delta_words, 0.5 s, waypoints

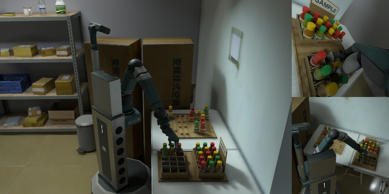R 154 962 1343, 1 100 -1, 57 -1 -82, 19, tips 15 27 125, 21 60 126, 4 61 125. Base. Camera 1063, -1 41 91, 100 2 0

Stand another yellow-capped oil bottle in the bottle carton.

R right 0 open 23t500491500i500515499m500512500 B500500500
